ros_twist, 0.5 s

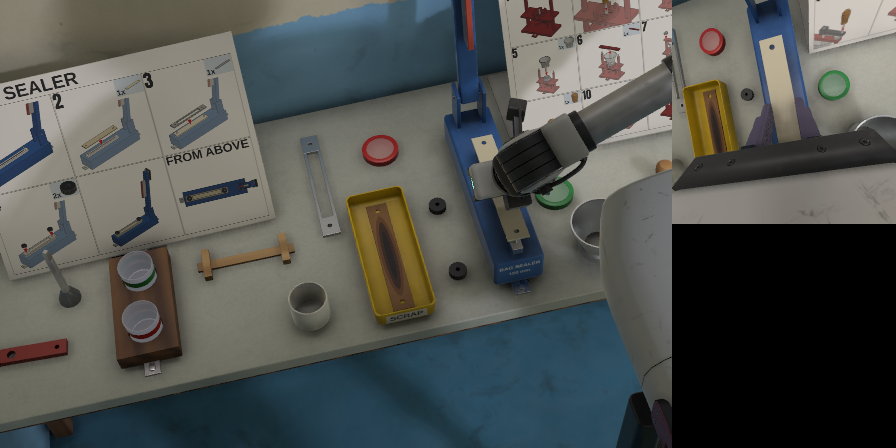R 656 161 99, 53 1 -85, 0 -100 -1, 31. Camera -313 453 1384, 60 -3 -80, -19 -98 -10

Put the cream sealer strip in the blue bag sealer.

twist: {linear: {x: 0.001, y: 0.000, z: -0.030}, angular: {x: 0.00, y: 0.00, z: 0.00}}
gripper: {position: 0.000}
